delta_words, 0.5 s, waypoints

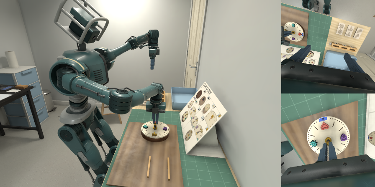R 82 524 818, 0 100 0, 99 0 -17, 7. L 82 262 1128, -1 100 0, 13 0 99, 110. Base. Camera 1420, 0 39 92, 100 1 0

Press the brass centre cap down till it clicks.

R down 5 ccw 1 close 6 L right 0 tipaway 0 B500500500
